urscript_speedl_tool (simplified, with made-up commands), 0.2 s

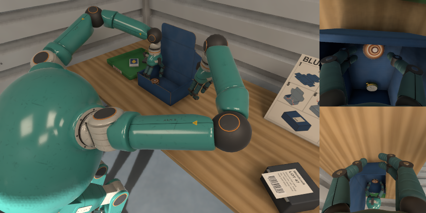R 165 489 654, -5 97 25, -79 12 -60, 26, tips 0 -22 146, 12 21 147, -12 21 146. L -25 591 922, 0 100 0, 72 0 69, 69, tips 0 43 145, 12 -43 147, -12 -44 147. Base. Camera 1424, 0 65 76, 100 0 0

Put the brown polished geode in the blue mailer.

right: speedl(in_tool([0.000, 0.000, 0.000, 0.00, 0.00, 0.00]), a=5)
right: rq_move(204)
right: set_thumb([0.000, 0.000, 0.000])
right: set_index([0.000, 0.000, 0.000])
right: set_middle([0.000, 0.000, 0.000])
left: speedl(in_tool([0.015, -0.003, -0.214, 0.00, 0.00, 0.00]), a=5)
left: rq_move(119)
left: set_thumb([0.000, 0.000, 0.000])
left: set_index([0.000, 0.000, 0.000])
left: set_middle([0.000, 0.000, 0.000])
set_base([0.000, 0.000, 0.00])
